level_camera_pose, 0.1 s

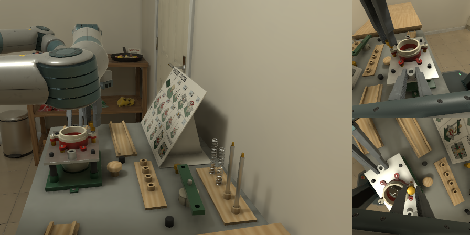R -247 358 897, 0 100 0, 92 0 -39, 24. L -330 410 981, 20 57 -79, -97 0 -25, 24. Base. Camera 1326, 1 35 94, 100 -4 0
R438589474500600500592500461024 L417602495520557421403500475024 B500500500

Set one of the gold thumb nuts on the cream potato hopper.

R438591474500600500592500461016 L417603495520557421403500475015
